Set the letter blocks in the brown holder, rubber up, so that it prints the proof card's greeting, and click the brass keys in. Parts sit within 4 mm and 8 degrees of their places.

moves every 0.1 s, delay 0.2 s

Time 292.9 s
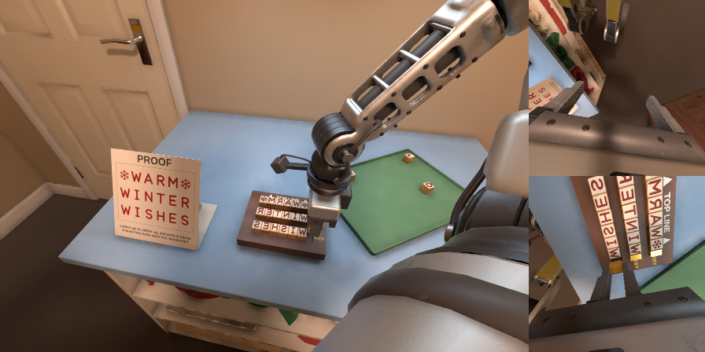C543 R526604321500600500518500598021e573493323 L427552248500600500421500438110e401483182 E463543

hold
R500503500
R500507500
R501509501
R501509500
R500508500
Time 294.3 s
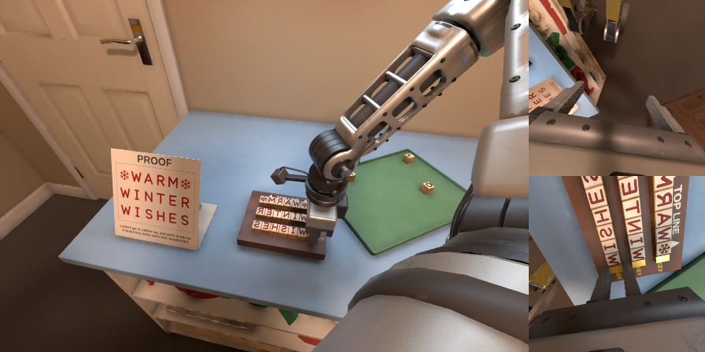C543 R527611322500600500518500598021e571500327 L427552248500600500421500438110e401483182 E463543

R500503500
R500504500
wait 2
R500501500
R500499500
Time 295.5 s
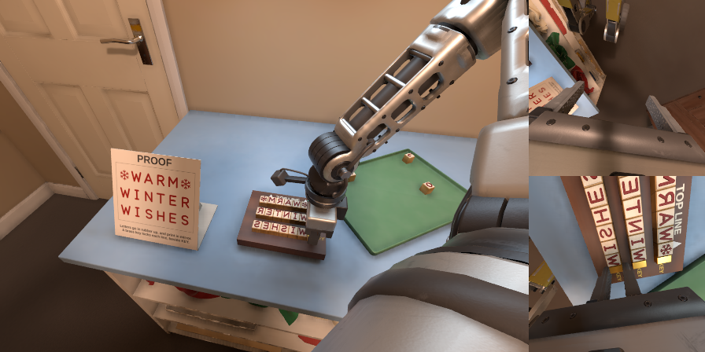C543 R527612322500600500518500598021e571500327 L427552248500600500421500438110e401483182 E463543

hold
R500500500500500500514
R500500500500500500507
hold
hold
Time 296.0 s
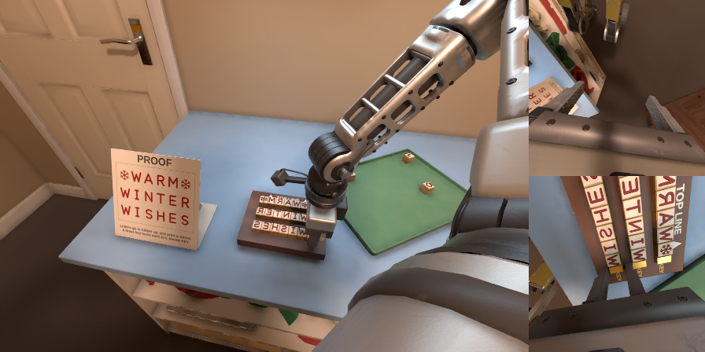C543 R527612322500600500518500598028e571500327 L427552248500600500421500438110e401483182 E463543

R500499500
R500496500
R500492500
R500487500
R501484500500501499500
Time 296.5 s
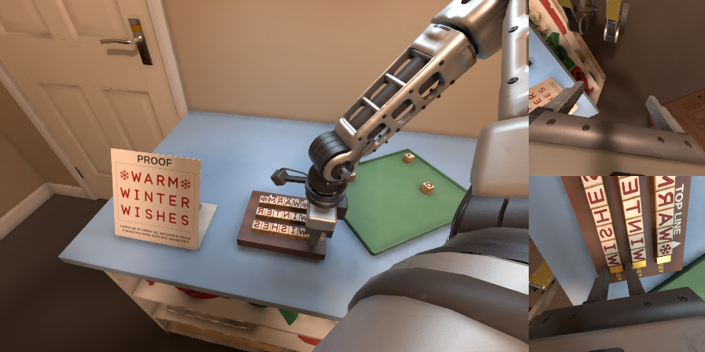C543 R527611322500600500518500598028e572498326 L427552248500600500421500438110e401483182 E463543

R506486500500506499500
R511491501500513500500
R521496502500523500500e519494485
R530499503500532500500e520492481
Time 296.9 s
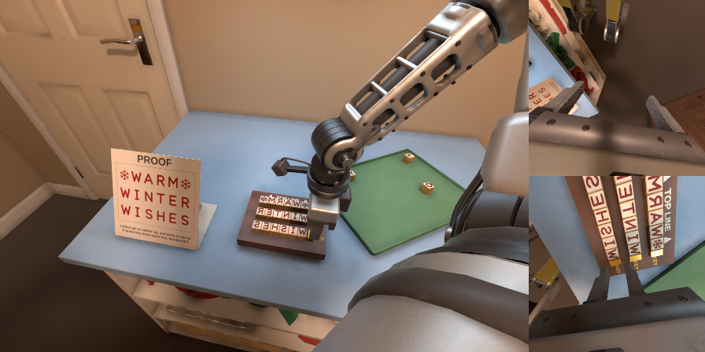C543 R528605322500600500524500597028e576494322 L427552248500600500421500438110e401483182 E463543

R535500503500537500500e519489478
R538500504500540500500e514487478
R539500504500541500500e510486479
R540500504500541500500e506486481
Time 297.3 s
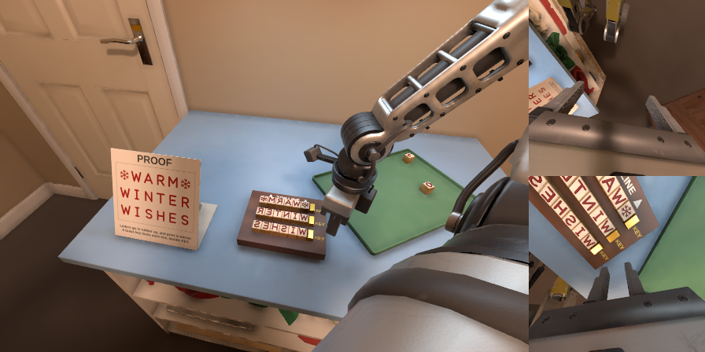C543 R541604323500600500567500574028e584490313 L427552248500600500421500438110e401483182 E463543

R539500504499541499500e504488483
R539500504499541499500e504491485
R539500504500540499500
R539500504500540499500
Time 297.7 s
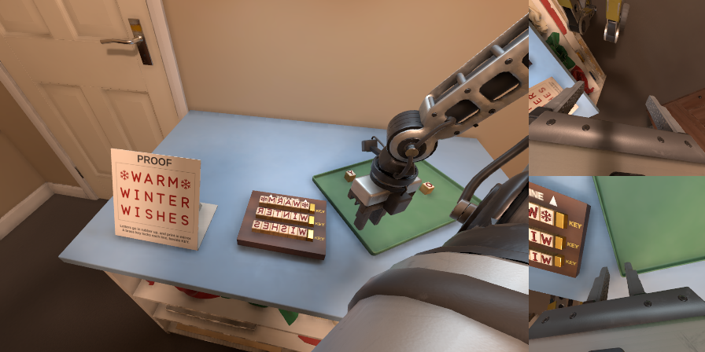C543 R558604325500600500598500521028e587485305 L427552248500600500421500438110e401483182 E463543

R539500504500541500500
R539500504500541500500
R539500504500540499500
R538500504500540499500
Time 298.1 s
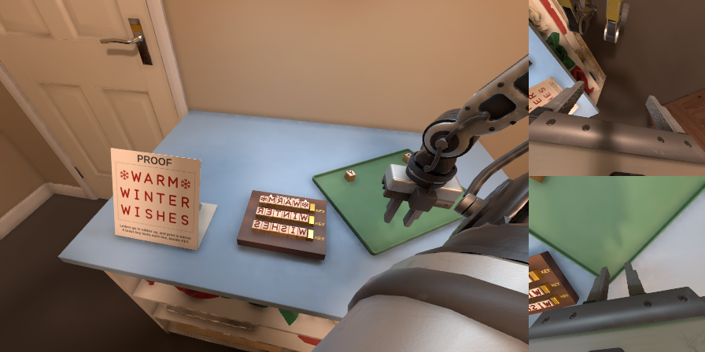C543 R575604327499600500592501460028e590484299 L427552248500600500421500438110e401483182 E463543

R536501504500538500500
R532503503500533500500
R523505502500524499500
R514505502500514499500
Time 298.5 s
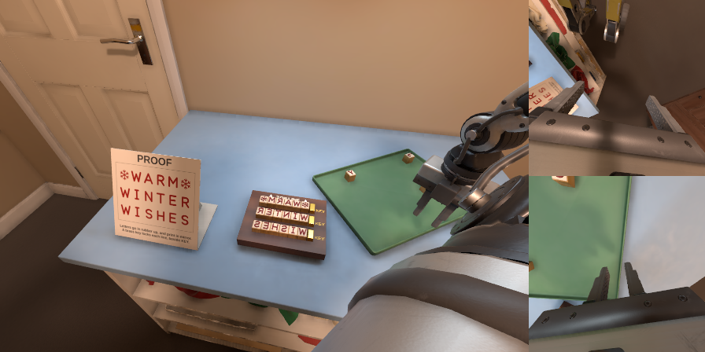C543 R591604329499600500554501416028e594485296 L427552248500600500421500438110e401483182 E463543

R506504501500506500500
R502502500500502500500
R500501500
hold
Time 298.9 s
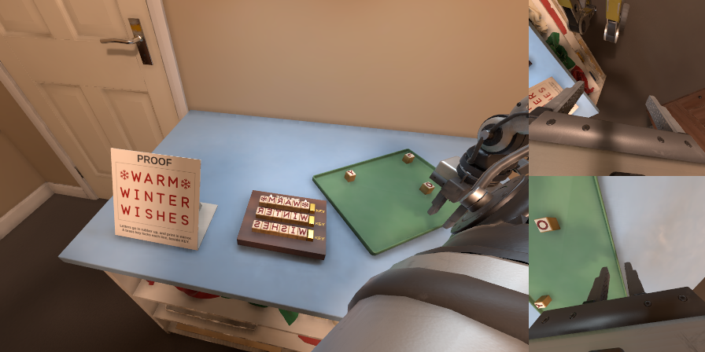C543 R597606329499600500537500407028e595487297 L427552248500600500421500438110e401483182 E463543

hold
hold
R501505500500499500500
R502510500500498500500
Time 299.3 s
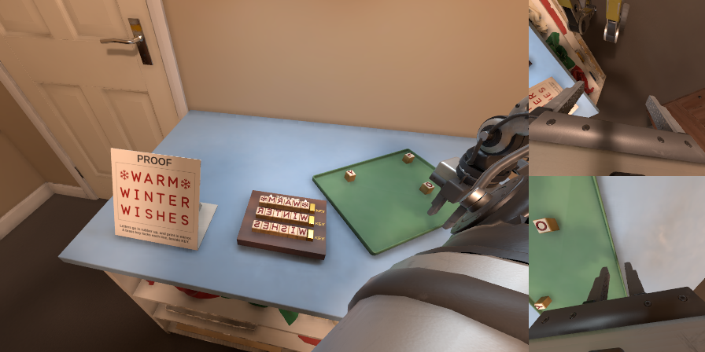C543 R596606329500600500537500407028e594487297 L427552248500600500421500438110e401483182 E463543

R502515500
R500517500
R500516500
R500513500
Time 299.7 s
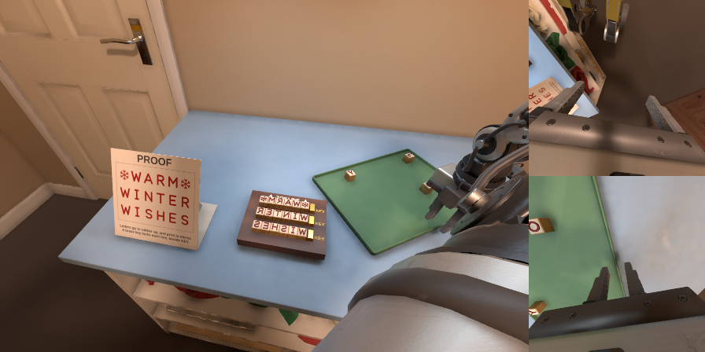C543 R597612329500600500538500408028e595491301 L427552248500600500421500438110e401483182 E463543

R500509500
R500505500
hold
hold
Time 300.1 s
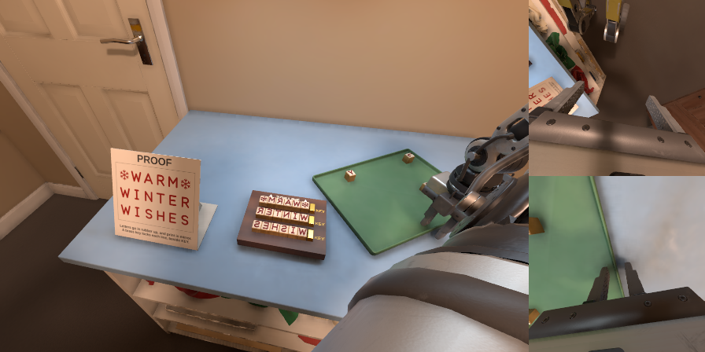C543 R597616329500600500538500408028e596494304 L427552248500600500421500438110e401483182 E463543

R500500500500500500472
hold
hold
hold
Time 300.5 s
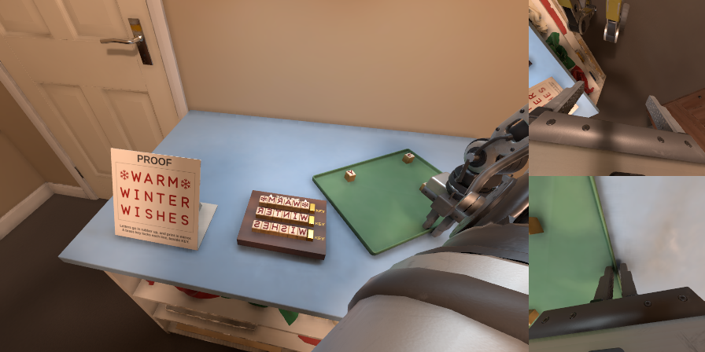C543 R597616330500600500538500408004e596494304 L427552248500600500421500438110e401483182 E463543

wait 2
R502500500500499500500
R505500501500498500500
R510500504500495500500
R516500506500492500500
R523500508500490500500
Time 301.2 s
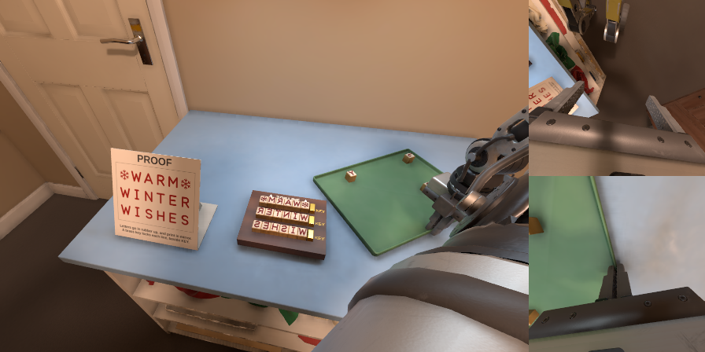C543 R598616330500600500540500408004e597495303 L427552248500600500421500438110e401483182 E463543

R528500510500488500500
R532500511500486499500
R534500513501484499500
R534500517501484499500e512518493
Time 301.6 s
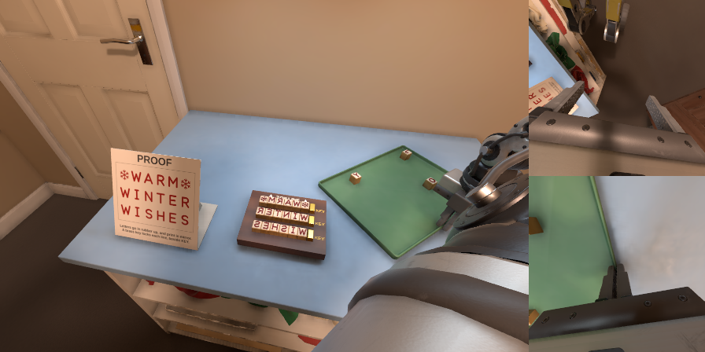C543 R609616334499600499555500416004e603500298 L427552248500600500421500438110e401483182 E463543

R532500521501484499500e510520497
R527500525501484499500
R523500529501484499500
R517500533501484499500
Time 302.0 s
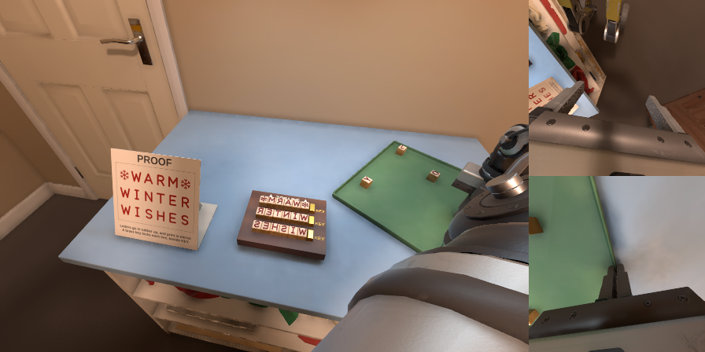C543 R623617342499600499573500432004e608509297 L427552248500600500421500438110e401483182 E463543

R512500535501484499500
R506500536501485499500
R501500537501486499500
R495500537501487499500
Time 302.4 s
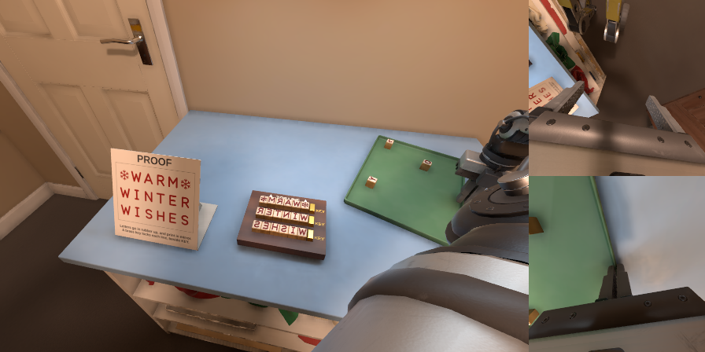C543 R629617356499600499588500452004e607520304 L427552248500600500421500438110e401483182 E463543

R489500536501487499500
R483500533501489500500
R478500530501491500500
R473500526501492500500
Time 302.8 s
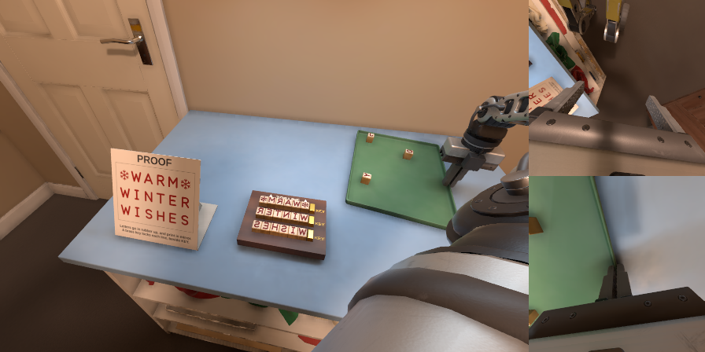C543 R626617371500600499595500470004e602531312 L427552248500600500421500438110e401483182 E463543

R470500522501494500500
R467500517501497500500
R465500513501498500500
R463500509
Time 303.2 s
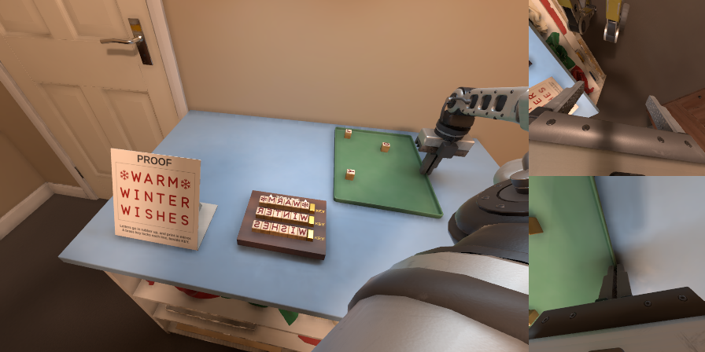C543 R614617381500600499598500480004e598536316 L427552248500600500421500438110e401483182 E463543

R463500508
R463500508
R463500508
R464500508
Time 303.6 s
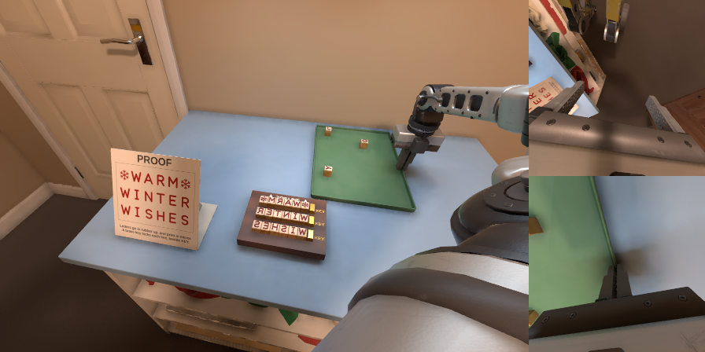C543 R598617385500600500598499482004e596537318 L427552248500600500421500438110e401483182 E463543

R463500508
R463500507
R463500507
R464500508
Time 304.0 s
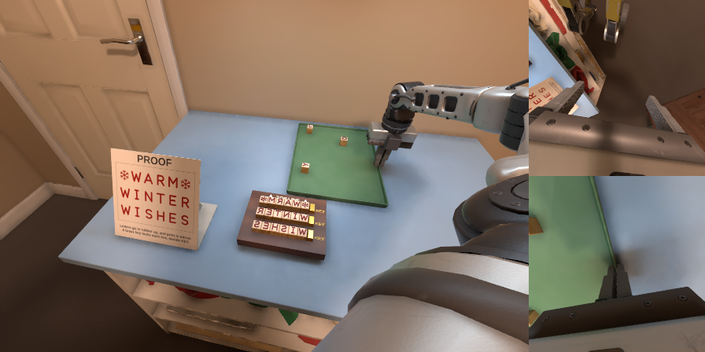C543 R582617389500600500598500481004e592540321 L427552248500600500421500438110e401483182 E463543

R463500508
R463500507
R463500507e482504512
R464500508
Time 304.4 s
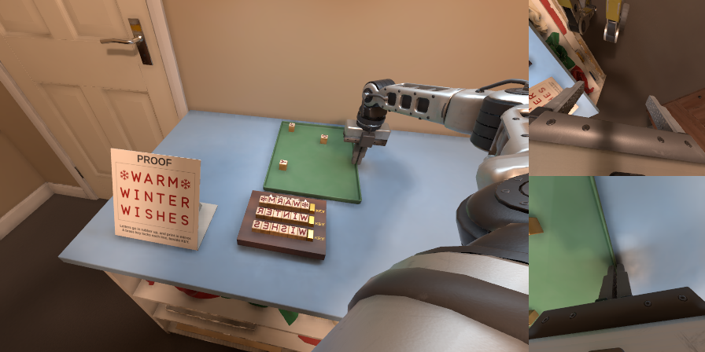C543 R566617392500600500598500481004e586544326 L427552248500600500421500438110e401483182 E463543

R464500508
R464500507
R463500507
R463500507
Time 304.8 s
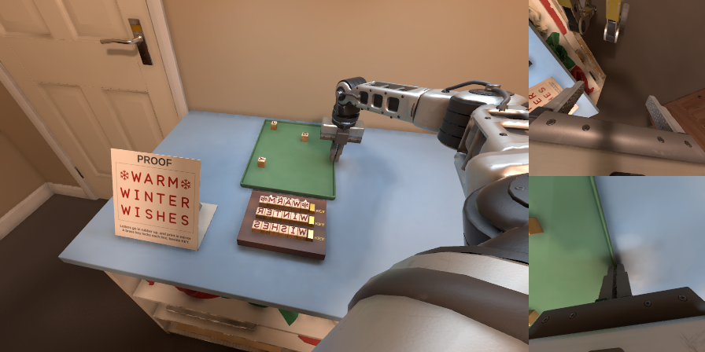C543 R550617395500600500598500481004e577546331 L427552248500600500421500438110e401483182 E463543

R464500507
R466500507
R469500507
R475500505
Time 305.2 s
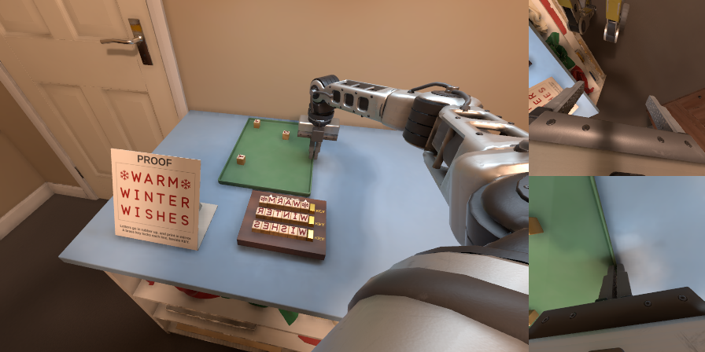C543 R534617398500600500598500481004e565548335 L427552248500600500421500438110e401483182 E463543

R481500504
R488500503
R494500502
R498500500
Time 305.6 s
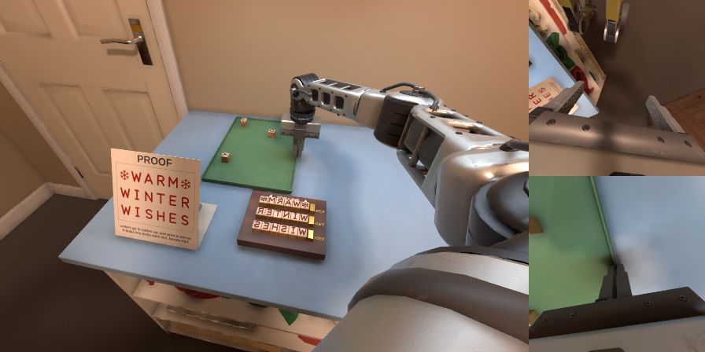C543 R524617400500600500598500481004e556549337 L427552248500600500421500438110e401483182 E463543

hold
R500500500
hold
R500500500500499500524
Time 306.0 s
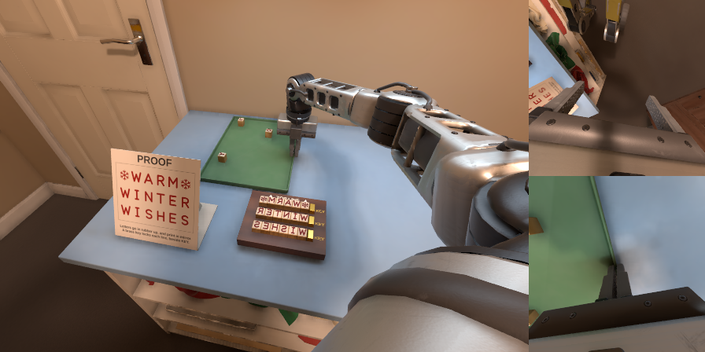C543 R523617400500600500598500482004e556549337 L427552248500600500421500438110e401483182 E463543

hold
hold
hold
R500499500
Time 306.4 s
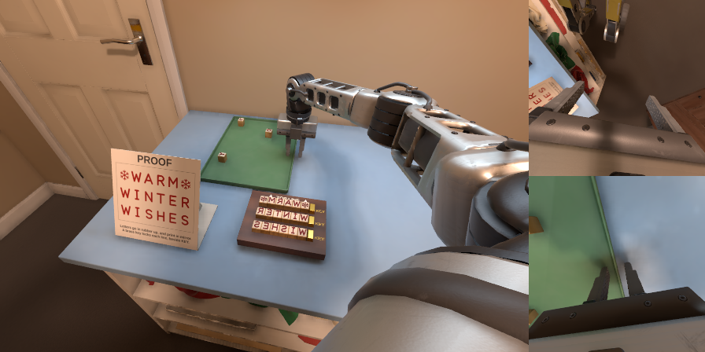C543 R523617400500600500598500482028e556549337 L427552248500600500421500438110e401483182 E463543

R500496500
R500491501
R500483501
R500477500
R500473499
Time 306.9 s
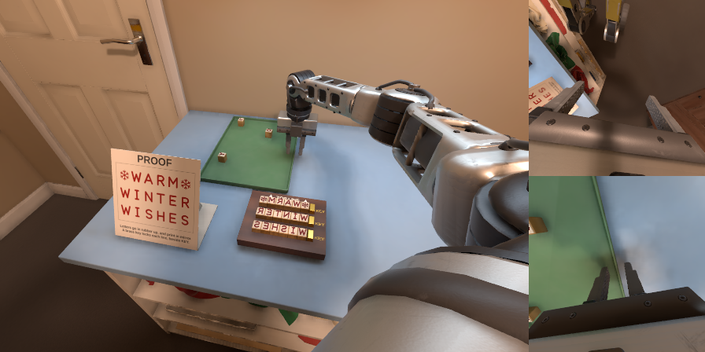C543 R523613400500600500598500482028e557548337 L427552248500600500421500438110e401483182 E463543

R501471498500500500540
R501471494500500500540
R502471487500500500540
R503471476500500500540
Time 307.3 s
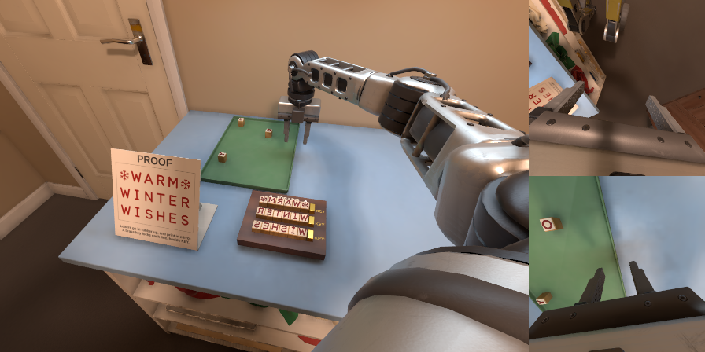C543 R524600399500600500598500482068e561543337 L427552248500600500421500438110e401483182 E463543

R505471466500500500525
R507471460
R507471458
R506472457
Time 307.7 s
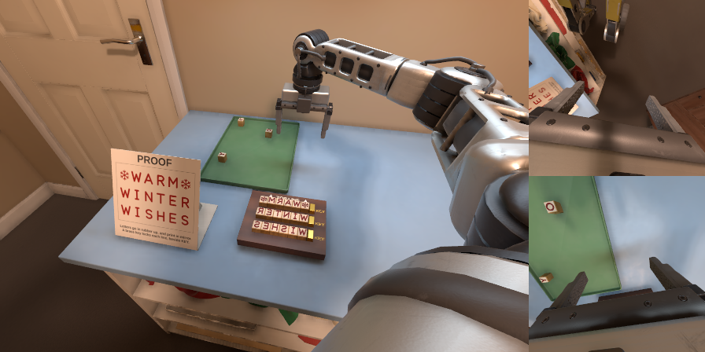C543 R526588385500600501598500482110e575539333 L427552248500600500421500438110e401483182 E463543

R506472457
R506472457
R506474457
R506481461
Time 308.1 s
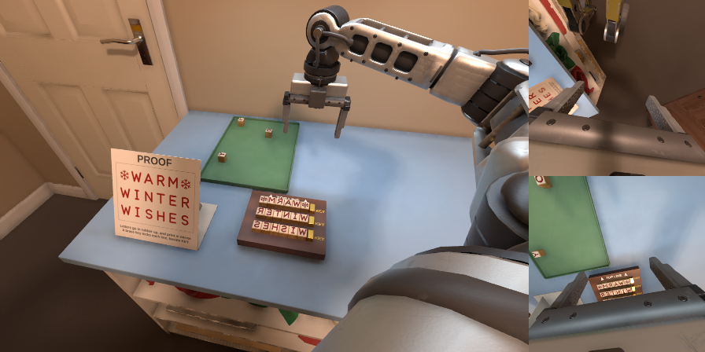C543 R529575367500600501598500482110e587534326 L427552248500600500421500438110e401483182 E463543

R505489466
R503497477
R502503487
R501504494
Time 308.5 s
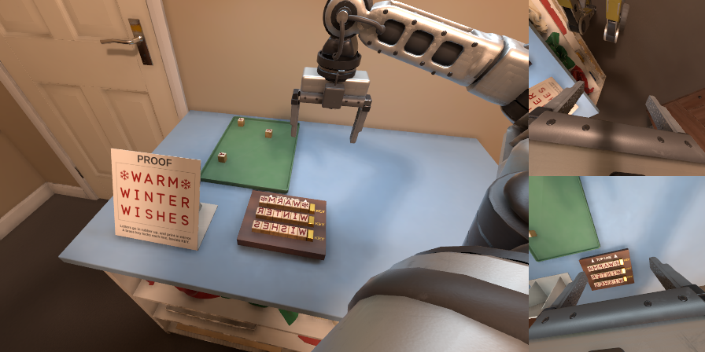C543 R531570353500600501598500482110e594532321 L427552248500600500421500438110e401483182 E463543

R500503498
R500501500499500500500
hold
hold
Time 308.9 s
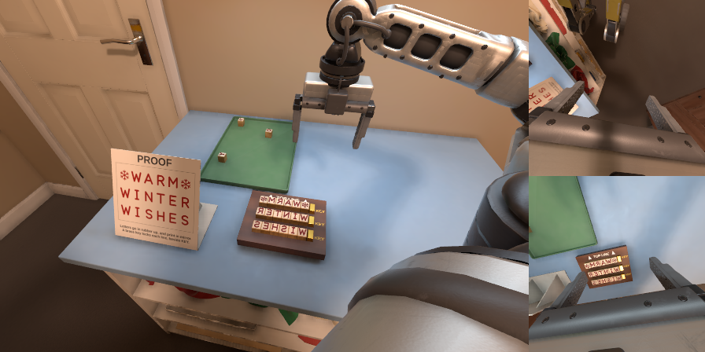C543 R531571351500600500598500482110e595532320 L427552248500600500421500438110e401483182 E463543

hold
hold
hold
hold
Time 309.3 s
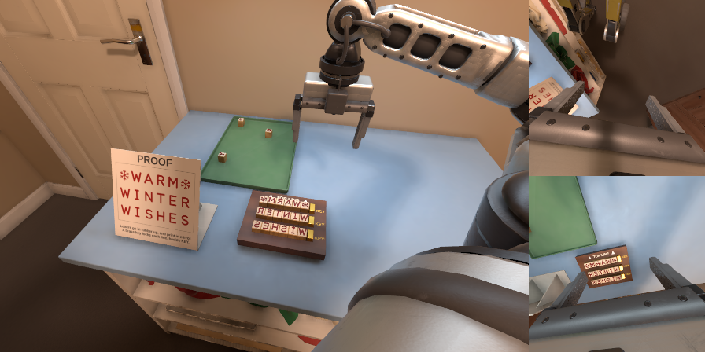C543 R531571351500600500598500482110e594532320 L427552248500600500421500438110e401483182 E463543

hold
hold
hold
hold
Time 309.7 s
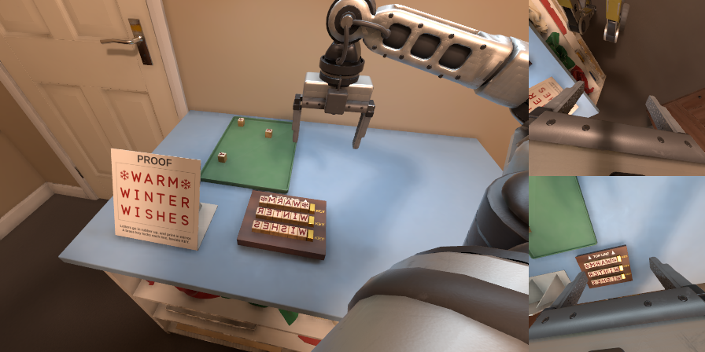C543 R531571351500600500598500482110e594532320 L427552248500600500421500438110e401483182 E463543

done
